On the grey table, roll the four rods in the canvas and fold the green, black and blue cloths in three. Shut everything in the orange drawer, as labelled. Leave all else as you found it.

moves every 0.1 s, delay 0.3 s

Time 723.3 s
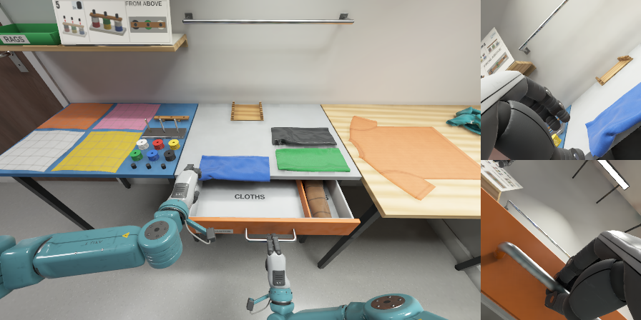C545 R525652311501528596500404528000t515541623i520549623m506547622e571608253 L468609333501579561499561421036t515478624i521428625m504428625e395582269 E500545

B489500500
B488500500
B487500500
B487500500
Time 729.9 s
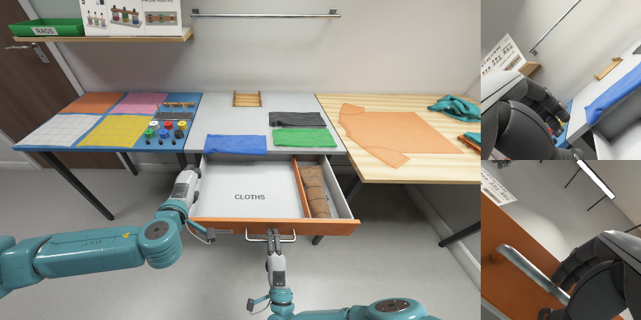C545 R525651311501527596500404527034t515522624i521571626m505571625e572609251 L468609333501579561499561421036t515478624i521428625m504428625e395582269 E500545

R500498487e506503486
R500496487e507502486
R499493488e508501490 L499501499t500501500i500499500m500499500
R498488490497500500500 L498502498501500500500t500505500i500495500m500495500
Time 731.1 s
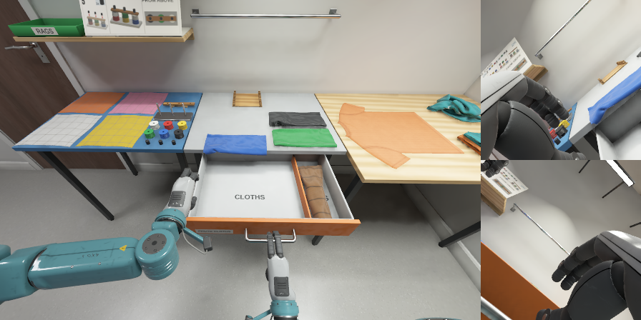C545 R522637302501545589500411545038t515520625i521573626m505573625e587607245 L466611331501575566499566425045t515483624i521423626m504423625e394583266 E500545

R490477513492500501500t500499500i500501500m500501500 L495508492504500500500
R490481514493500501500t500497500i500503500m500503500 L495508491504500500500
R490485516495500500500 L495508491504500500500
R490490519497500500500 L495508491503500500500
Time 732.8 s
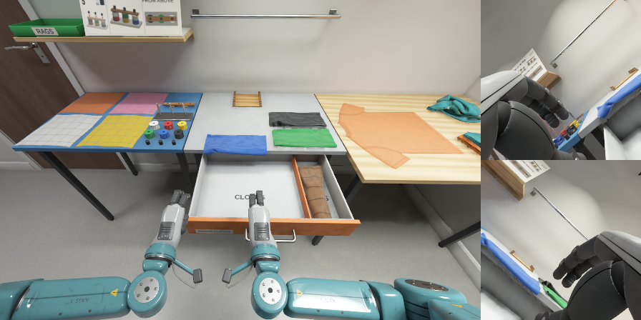C545 R511620320501564577501423564045t515517625i521577626m504577625e583603259 L460620321501564577499577436045t515483624i521423626m504423625e390587256 E500545

B556491500
B559490500
B559490500
B556491500
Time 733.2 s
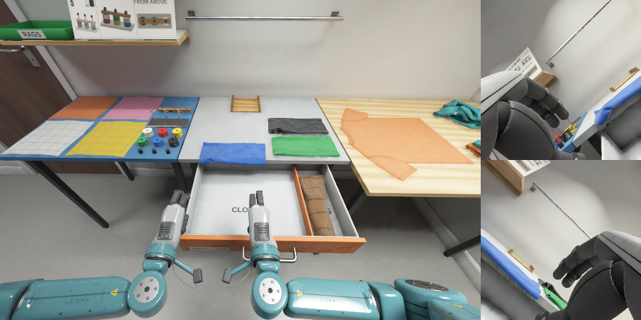C545 R511620320501564577501423564045t515517625i521577626m504577625e583603258 L460620321501564577499577436045t515483624i521423626m504423625e390587256 E500545

B549492500
B540493500
B529495500
B516497500
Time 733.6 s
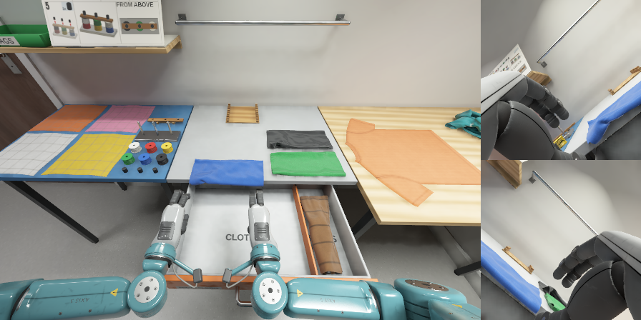C545 R511620320501564577501423564045t515517625i521577626m504577625e583603258 L460620321501564577499577436045t515483624i521423626m504423625e390587255 E500545

hold
hold
hold
hold
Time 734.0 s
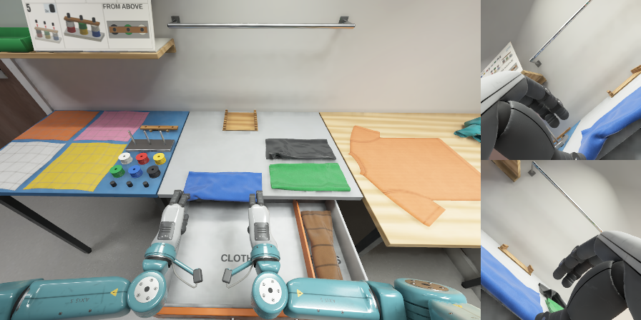C545 R511620320501564577501423564045t515517625i521577626m504577625e583603257 L460620320501564576499576436045t515483624i521423626m504423625e390587255 E500545

hold
hold
Rt500499500m500501500 Lt501501500i500499500m500499500
R500502501t500497500i500502500m500503500 L500502501t501503500i500497500m500497500
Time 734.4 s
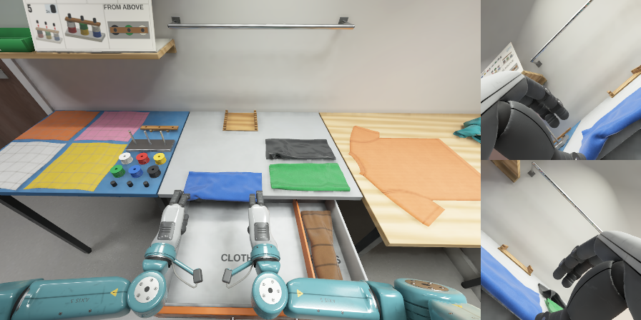C545 R511620320501564577501423564045t515517625i521577626m504577625e583603258 L460620321501564577499577436045t515483624i521423626m504423625e390587255 E500545

R500503503501500500500 L500503503501500500500
R500504504 L500504504t500502500
R500504504501500500500 L499504504501500500500
R500504504 L499504504
R500504504501500500500 L500504504501500500500
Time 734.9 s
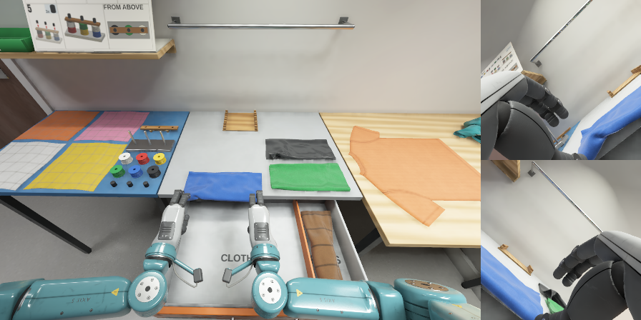C545 R511621321501564577501423564049t515515625i521578626m504579625e583603258 L460621321501564577499577436049t515485624i521421626m504421625e390587256 E500545

R500504504 L500504504
R500504504501500500500 L500504504501500500500
R500504504 L500504504501500500500
R500504504501500500500 L500504504501500500500
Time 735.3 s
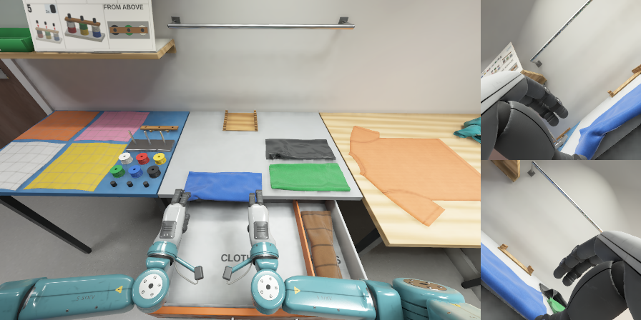C545 R511622322501563578501422563050t515514625i521579626m504580625e582603258 L460622323501563578499578437051t515486624i521421626m504420625e391588256 E500545

R500504504 L499504504501500500500
R500504504501500500500 L499504504501500500500
R500504504 L499505504501500500500
R500505503501500500500 L500504504501500500500
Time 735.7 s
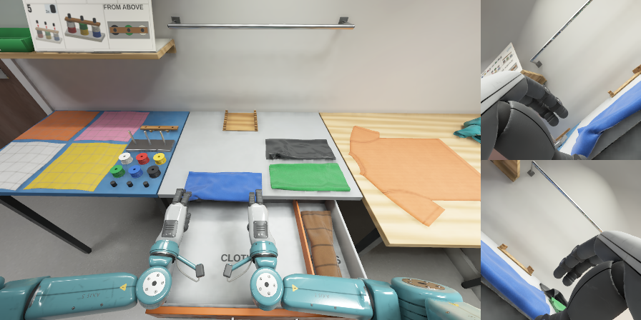C545 R511624324501561579501421561050t515514625i521579626m504580625e582603259 L460624325501562579499579438051t515486624i521421626m504420625e392589256 E500545

R500504503 L500504504501500500500
R500504504501499500500 L500504504
R500504504 L500504503501500500500
R501504504501500500500 L500504504
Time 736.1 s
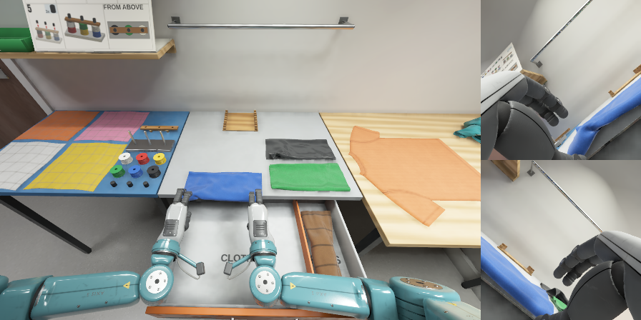C545 R511626326502560580501420560050t515514625i521579626m504580625e581603259 L460626327501560580499580440051t515486624i521421626m504420625e393589257 E500545

R500504504 L500504504501500500500
R500504504501500500500 L499504504501500500500
R500504504501500500500 L499504504501500500500
R500504504501500500500 L500504504501500500500
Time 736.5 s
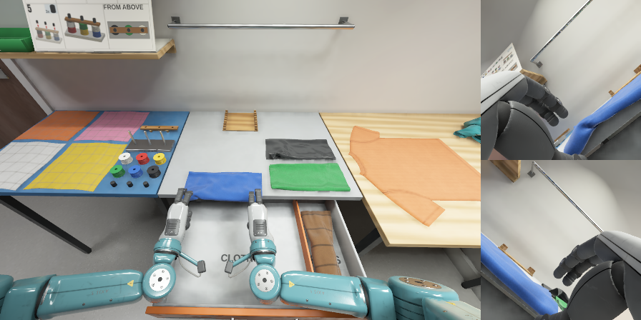C545 R511628328501559581501419559050t515514625i521579626m504580625e581603259 L460628328501559581499581441051t515486624i521421626m504420625e394590257 E500545

R500503504501500500500 L500504504501500500500
R500503505 L500503505
R500503505 L500503505
R500503505 L500502505
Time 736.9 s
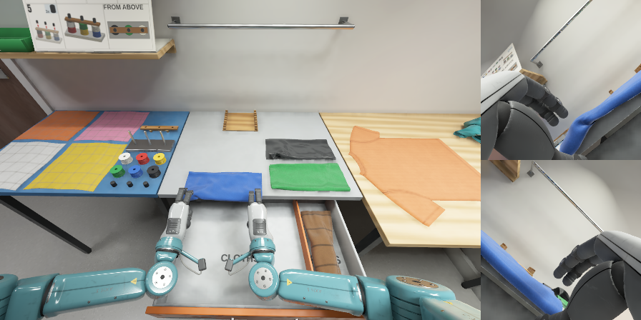C545 R511629329501558581501419558050t515514625i521579626m504580625e580603259 L459629330501558582499582442051t515486624i521421626m504420625e395591257 E500545

R500502505 L500502505
R500501506 L500502506
R500501506t500503500i500498500m500498500 L500501506t500498500i500502500m500501500
R500501506t500505500i500497500 L500501505t500497500
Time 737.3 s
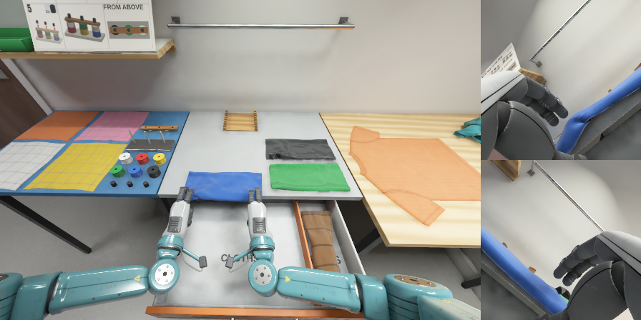C545 R511631332501558582501418558050t515514625i521579626m504580625e579603260 L459631332501558582499582443051t515486624i521421626m504420625e396591258 E500545

R500501505t500502500i500499500 L500501505t500492500i500505500m500502500e502498505
R501501505t500506499i500496499m500498499 L500501506t500499500i500501500m501500500
R501501506t500499500i500500499m500499500e499497506 L500500506t500494500i500504500m500502500
R500501506i500501500 L500500506t500503500i500499500
